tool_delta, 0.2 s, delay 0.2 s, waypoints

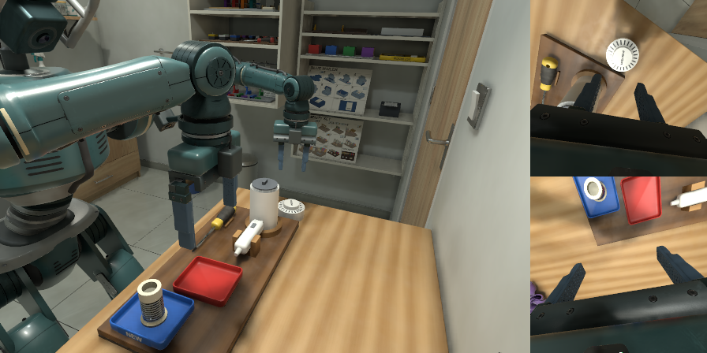R -72 255 395, 0 100 0, 38 0 93, 110. L 86 341 796, -1 100 -1, 100 1 -9, 52. Base. Camera 508, 1 43 90, 100 -3 0

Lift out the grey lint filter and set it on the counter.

R500500500 L424447477500500526479 B500500500
